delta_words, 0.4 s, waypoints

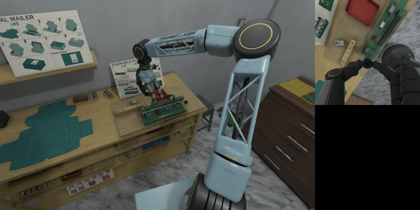R -70 585 691, 0 100 1, 78 1 -63, 23, tips 0 -24 176, 30 102 174, 0 22 178, -30 95 176. Camera 1636, 0 71 70, 100 0 0

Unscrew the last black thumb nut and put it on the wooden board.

R right 104 down 21 away 111 cw 22 close 14t500511496i500507495m500484494r500500500
